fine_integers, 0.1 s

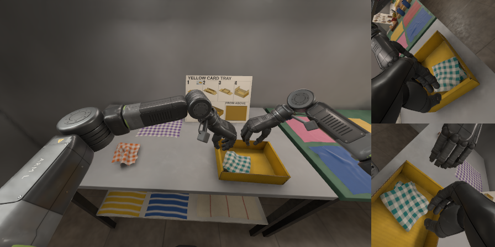R 498 -266 959, 0 -1 -100, 5 100 -1, 16, tips 15 32 124, 21 62 125, 4 62 125, -12 63 122, -27 64 109. L 451 -122 979, 14 -1 -99, 5 100 0, 8, tips 15 -35 124, 21 -58 125, 4 -58 125, -13 -59 122, -28 -61 109. Base. Head 2 34. Camera 119 7 1356, 78 3 -62, 4 -100 0
49817,-26643,95865,-828,-31384,129,1562,1489,3183,12450,2095,6250,12541,387,6240,12536,-1248,6285,12179,-2723,6446,10949,45081,-12152,97859,702,29984,-92,762,1511,-3547,12415,2113,-5792,12503,389,-5826,12530,-1266,-5892,12205,-2789,-6068,10905,0,0,0,369,5943

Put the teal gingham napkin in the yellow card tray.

49814,-27370,95648,-841,-31377,-9,1594,1474,3180,12446,2099,6184,12538,389,6248,12478,-1250,6278,12182,-2725,6484,10948,45067,-12882,97753,717,29986,41,754,1481,-3500,12430,2111,-5761,12510,390,-5809,12525,-1268,-5887,12207,-2762,-6141,10900,2,-2900,-16,335,5944
